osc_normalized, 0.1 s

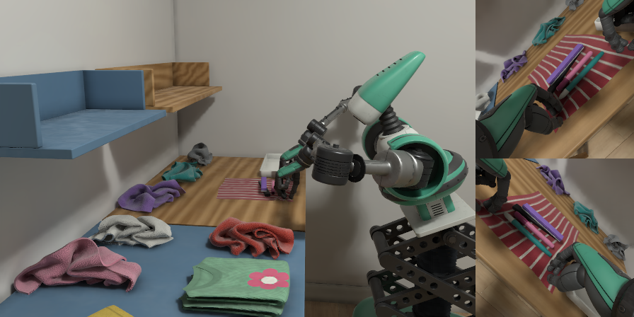R 494 -190 19, 0 0 -100, 98 20 0, 3, tips 15 37 125, 24 54 126, 6 55 126, -10 40 66, -21 39 60. L 495 20 15, 0 0 -100, -98 20 0, 9, tips 15 -34 125, 24 -59 126, 7 -57 125, -10 -40 66, -21 -39 60. Base. Camera 437 1544 511, 15 -96 -23, -99 -15 0

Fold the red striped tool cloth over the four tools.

[0.000, 0.000, 0.000, 0.000, 0.000, 0.000, 1.00, 0.000, 0.008, -0.006, 0.000, 0.000, 0.000, 0.000, 0.000, 0.000, 0.000, 0.000, 0.000, 0.000, 0.000, 0.000, 0.000, 0.000, 0.000, 0.000, 0.000, 0.000, 1.00, 0.001, -0.006, 0.001, 0.000, 0.010, 0.001, 0.000, 0.009, 0.000, 0.000, 0.000, 0.000, 0.000, 0.000, 0.000, 0.000, 0.000, 0.000]
